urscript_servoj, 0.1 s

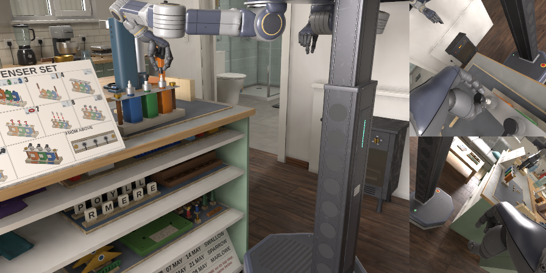R joints 101 89 -74 88 127 -112 -93, 270 -438 1094, 0 0 -100, -4 100 0, 18, tips 15 24 124, 15 70 126, 7 43 74, -10 40 66, -21 39 59. L joints 59 94 -83 62 128 -108 -99, 455 335 1090, -2 0 -100, 38 93 -1, 14, tips 16 -31 124, 24 -57 125, 6 -63 125, -10 -43 56, -22 -42 51. Torso joints 613. Base. Camera -574 1143 1247, 67 -67 -32, -71 -70 -3
servoj([1.7691, 1.5466, -1.2981, 1.5321, 2.2095, -1.9572, -1.6298]) # right
rq_move(207) # right
set_thumb([0.015, 0.024, 0.124]) # right
set_index([0.015, 0.070, 0.126]) # right
set_middle([0.007, 0.043, 0.074]) # right
set_ring([-0.010, 0.040, 0.066]) # right
set_little([-0.021, 0.039, 0.059]) # right
servoj([1.0239, 1.6433, -1.4422, 1.0886, 2.2293, -1.8932, -1.7263]) # left
rq_move(219) # left
set_thumb([0.016, -0.031, 0.124]) # left
set_index([0.024, -0.057, 0.125]) # left
set_middle([0.006, -0.063, 0.125]) # left
set_ring([-0.010, -0.043, 0.056]) # left
set_little([-0.022, -0.042, 0.051]) # left
set_torso([0.613])
set_base([0.000, 0.000, 0.0000])

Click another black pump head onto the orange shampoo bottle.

set_index([0.015, 0.071, 0.126]) # right
set_middle([0.007, 0.043, 0.075]) # right
servoj([1.0318, 1.6292, -1.4448, 1.0982, 2.2219, -1.8805, -1.7191]) # left
rq_move(255) # left
set_thumb([0.017, -0.051, 0.117]) # left
set_index([0.022, -0.048, 0.122]) # left
set_middle([0.005, -0.053, 0.121]) # left
set_little([-0.021, -0.041, 0.051]) # left
set_base([0.000, 0.000, -0.0001])
